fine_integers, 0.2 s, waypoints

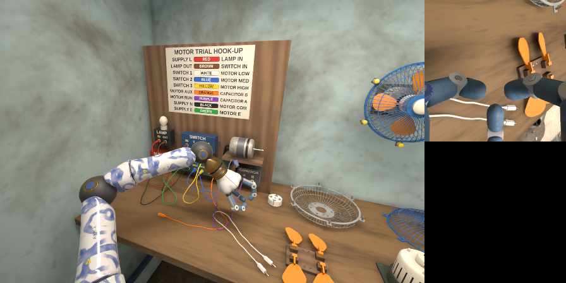R 518 -162 119, 23 -62 -75, -68 -65 33, 21, tips 0 -19 133, 16 9 132, -16 9 132. Base. Camera -62 -250 547, 88 35 -33, 37 -93 2
51843,-16218,11882,23720,-8501,6100,2135,0,-1901,13254,1613,948,13232,-1584,917,13208,0,0,0

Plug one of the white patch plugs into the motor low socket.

48926,-17850,11332,22212,-11746,4621,2114,0,-1832,13257,1621,956,13226,-1593,915,13201,18,2,2
